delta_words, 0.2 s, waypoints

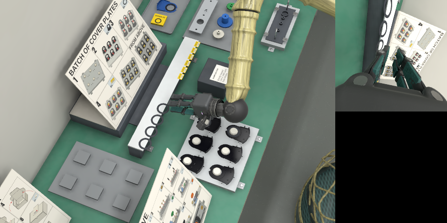R -33 1585 1052, -86 35 37, -32 -94 14, 20. Base. Camera 1716, -3 84 54, 100 4 0

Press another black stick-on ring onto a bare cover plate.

R right 0 B500500500
